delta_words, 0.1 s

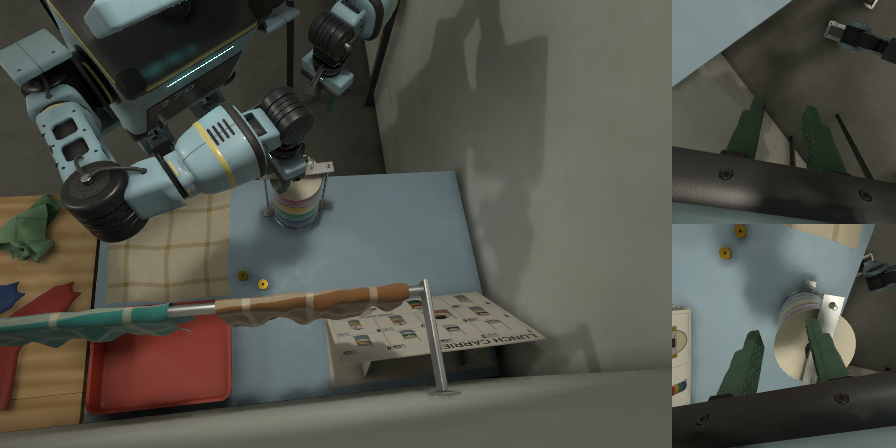R -44 806 410, -12 99 -6, -54 -1 84, 40. L 57 855 650, 0 100 0, -78 0 62, 34. Base. Camera 1106, 9 93 36, 99 -10 0

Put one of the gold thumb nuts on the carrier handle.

R left 16 down 5 near 24 tipaway 1 ccw 8 tipright 1 L right 0 tipaway 0 B500500500
